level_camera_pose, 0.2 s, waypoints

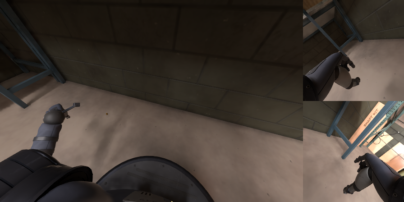R 744 501 -272, 33 94 8, 91 -34 23, 62, tips 15 -6 124, 15 99 125, 6 44 74, -10 40 66, -22 40 59. L -557 534 394, -24 93 29, 70 37 -61, 22, tips 15 -20 124, 15 -70 125, 6 -43 73, -10 -40 65, -21 -39 59. Base. Camera 757, 0 72 69, 100 0 0
R686625182533594508591466523062t500500500i500500500m500500500r500500500l500500500 L361633348476593529570537439022t500500500i500500500m500500500r500500500l500500500 B500500500

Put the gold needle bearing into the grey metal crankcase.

L369641357480593530573534440020t500499500i500498500m500500501r500500501l500501500
